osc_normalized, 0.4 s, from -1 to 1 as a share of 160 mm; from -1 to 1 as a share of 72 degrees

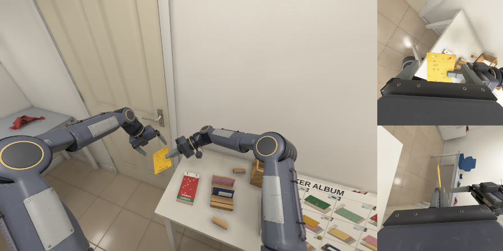R 537 101 215, -24 87 -43, -12 41 90, 1. L 568 169 242, 11 -41 -90, 24 -87 43, 108. Base. Camera 61 1 774, 79 0 -61, 0 -100 0

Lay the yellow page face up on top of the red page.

[0.007, 0.005, -0.006, 0.003, 0.004, -0.006, 1.00, 0.000, 0.000, 0.000, 0.000, 0.000, 0.000, -0.97, 0.000, 0.000, 0.000]
